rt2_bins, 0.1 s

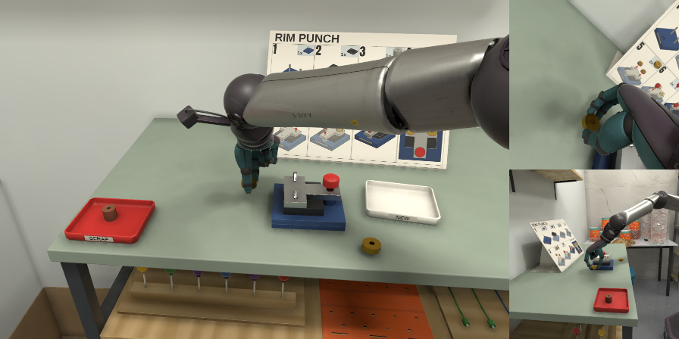R 675 453 44, 0 0 -100, 99 16 0, 22, tips 16 29 123, 23 67 125, 6 65 125, -10 43 56, -22 42 51. Camera 57 288 444, 84 21 -50, 24 -97 -1

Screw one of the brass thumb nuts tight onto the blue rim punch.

0 128 128 139 128 128 128 236 128 128 128 128 128 128 128 128 128 128 128 128 128 128 128
